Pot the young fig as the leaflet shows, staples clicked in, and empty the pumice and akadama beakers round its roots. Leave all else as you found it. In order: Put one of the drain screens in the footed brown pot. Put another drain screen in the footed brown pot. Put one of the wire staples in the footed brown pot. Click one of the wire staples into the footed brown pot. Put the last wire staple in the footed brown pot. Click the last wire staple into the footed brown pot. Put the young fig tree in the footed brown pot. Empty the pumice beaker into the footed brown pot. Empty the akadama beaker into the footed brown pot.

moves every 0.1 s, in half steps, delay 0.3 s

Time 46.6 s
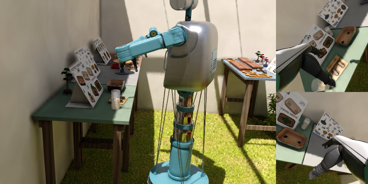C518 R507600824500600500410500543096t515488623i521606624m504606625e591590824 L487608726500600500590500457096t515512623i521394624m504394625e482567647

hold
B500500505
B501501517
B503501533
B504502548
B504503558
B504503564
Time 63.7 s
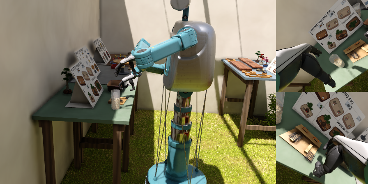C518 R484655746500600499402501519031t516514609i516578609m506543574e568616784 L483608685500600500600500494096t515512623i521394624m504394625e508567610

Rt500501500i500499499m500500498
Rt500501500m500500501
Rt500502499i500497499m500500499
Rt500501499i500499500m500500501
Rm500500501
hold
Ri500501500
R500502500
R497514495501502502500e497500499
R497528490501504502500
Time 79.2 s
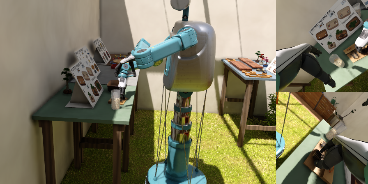C518 R477663735500600498485498401021t516521624i515571625m506543573e538602795 L484608685500600500600500494096t515512623i521394624m504394625e508567610

R500454504500506500500t500502500
R497436508500516500500
R494422516500530500500
R491412527500540500500
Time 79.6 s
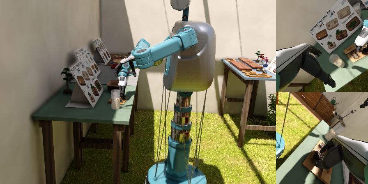C518 R477659735499600498484498401020t516521624i515571626m506543573e538601796 L483608685500600500600500494096t515512623i521394624m504394625e508567610

R487412542499546498500
R483420555499548498500
R479434566499550498500
R476448574499550498500
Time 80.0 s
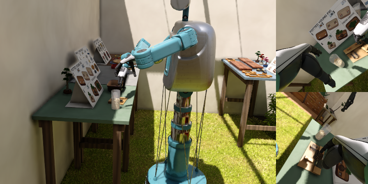C518 R476641740499600498461498408020t516522625i515571626m506543573e541598804 L483608685500600500600500494096t515512623i521394624m504394625e509567610

R472462580500548500500
R472474583502548499500
R472488585502548499500
R472502585502548499500
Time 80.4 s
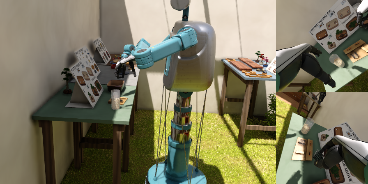C518 R471628755499600498430498429020t516522625i515571626m506543573e545594812 L484608685500600500600500494096t515512623i521394624m504394625e509567610

R472520580500548500500
R475536572500548500500
R479550562502548499500t499501500
R483562551502548499500
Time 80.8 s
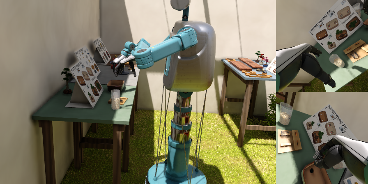C518 R465626773499600499409499458020t516522625i515571626m506543573e549592817 L484608685500600500600500494096t515512623i521394624m504394625e509567610

R487574537502544499500
R492578524502540499500
R497562512503530501500t501502500
R499530503501514502500
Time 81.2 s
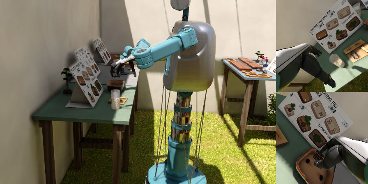C518 R461638786500600499400500493020t515522625i515571626m506543573e552595816 L483608685500600500600500494096t515512623i521394624m504394625e509567610

hold
hold
hold
hold
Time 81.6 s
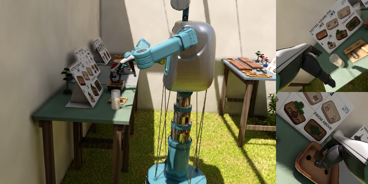C518 R460648789500600500401500511020t516522625i515571626m506543573e553601810 L483608685500600500600500494096t515512623i521394624m504394625e508567610

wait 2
R497516490
R496534482
R494540483502500499500
R497538488
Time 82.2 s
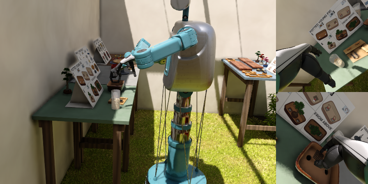C518 R460648789499600500401500510020t516522625i515571626m506543573e553601810 L484608685500600500600500494096t515512623i521394624m504394625e508567610

R497534495
R501532497
R500524500
R500516500
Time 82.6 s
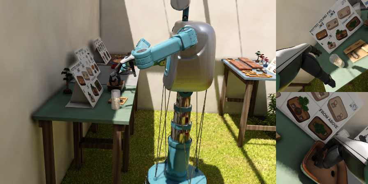C518 R459657785500600500401500510020t516522625i515571626m506543573e552603806 L483608685500600500600500494096t515512623i521394624m504394625e508567610

R500508500
hold
hold
Rt500501500
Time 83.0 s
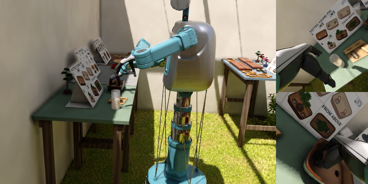C518 R459661785500600500401500510020t516522625i515571626m506543573e552604804 L483608685500600500600500494096t515512623i521394624m504394625e508567610

Ri500499500
Rt500499500i500501500
Rt500498500i500502500
Rt500497500i500503500
R500502500t500497500i500503500
Rt500495500i500505500
Ri500505500
Rt500496500
